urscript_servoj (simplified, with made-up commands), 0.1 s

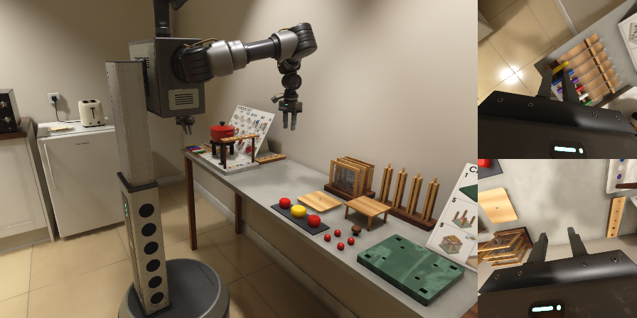R joints 104 20 -118 91 -67 13 -21, 563 -184 272, 0 -1 -100, -3 100 -1, 40. L joints 83 79 -125 117 -44 -39 -19, 358 540 118, 26 24 -94, 68 -73 1, 20. Torso joints 876. Base. Camera -373 -1180 587, 52 79 -33, 84 -55 0
right: servoj([1.8192, 0.3428, -2.0527, 1.5881, -1.1756, 0.2214, -0.3657])
right: rq_move(163)
left: servoj([1.4485, 1.3849, -2.1844, 2.0449, -0.7750, -0.6759, -0.3332])
left: rq_move(210)
set_torso([0.876])
set_base([0.000, 0.000, 0.0000])

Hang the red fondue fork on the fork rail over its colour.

right: servoj([1.8184, 0.3432, -2.0528, 1.5889, -1.1751, 0.2202, -0.3652])
left: servoj([1.2384, 1.4254, -2.1463, 2.1139, -0.3986, -0.8706, -0.7154])
set_base([0.000, 0.000, -0.0001])
